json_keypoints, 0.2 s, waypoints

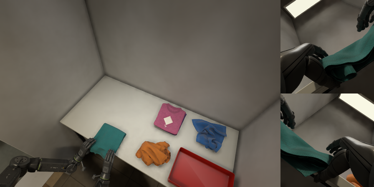R 564 51 8, 91 30 -29, 27 8 96, 70, tips 13 -2 105, 18 80 105, 4 80 105, -10 79 102, -22 76 91. L 557 196 3, 94 -16 -29, -28 5 -96, 68, tips 13 0 105, 17 -79 105, 4 -81 105, -10 -78 102, -23 -79 90. Base. Camera 419 -300 1069, 52 34 -78, 54 -84 -1
{"right": {"points": [454.9, 14.7, 42.8, 551.7, 47.0, -34.7, 576.4, 54.5, 51.5], "thumb": [12.8, -2.4, 104.9], "index": [17.6, 80.4, 105.4], "middle": [3.5, 79.9, 105.1], "ring": [-10.2, 79.0, 102.2], "little": [-22.3, 76.2, 91.2]}, "left": {"points": [443.7, 215.6, 38.0, 544.5, 198.4, -38.6, 569.5, 194.4, 45.3], "thumb": [12.7, 0.3, 104.5], "index": [17.4, -79.3, 105.2], "middle": [3.5, -80.5, 105.2], "ring": [-10.3, -78.4, 102.2], "little": [-22.9, -78.8, 90.3]}, "base": [0.0, 0.0, 0.000]}

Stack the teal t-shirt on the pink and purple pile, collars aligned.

{"right": {"points": [450.3, 14.6, 47.1, 547.9, 46.9, -25.3, 569.7, 53.9, 46.0], "thumb": [12.8, 7.6, 104.9], "index": [17.6, 71.4, 105.4], "middle": [3.5, 74.9, 105.1], "ring": [-10.2, 74.0, 102.2], "little": [-23.3, 72.2, 92.2]}, "left": {"points": [437.1, 214.9, 43.1, 538.0, 198.1, -30.9, 561.6, 193.9, 43.4], "thumb": [12.7, -4.7, 104.5], "index": [17.3, -74.3, 105.2], "middle": [3.5, -72.5, 105.2], "ring": [-10.3, -73.4, 102.2], "little": [-22.9, -74.8, 91.3]}}
